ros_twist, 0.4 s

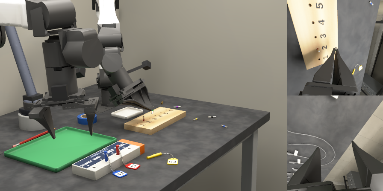R 444 -285 155, 10 -3 -99, 80 60 6, 75. L 323 173 67, 50 13 -85, 85 -23 47, 4. Camera 1117 -959 495, -56 78 -27, 81 58 -3

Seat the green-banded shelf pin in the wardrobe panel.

right_twist: {linear: {x: 0.000, y: 0.000, z: 0.000}, angular: {x: 0.00, y: 0.00, z: 0.00}}
right_gripper: {position: 0.075}
left_twist: {linear: {x: -0.070, y: 0.014, z: 0.001}, angular: {x: 0.51, y: -0.02, z: -0.45}}
left_gripper: {position: 0.000}
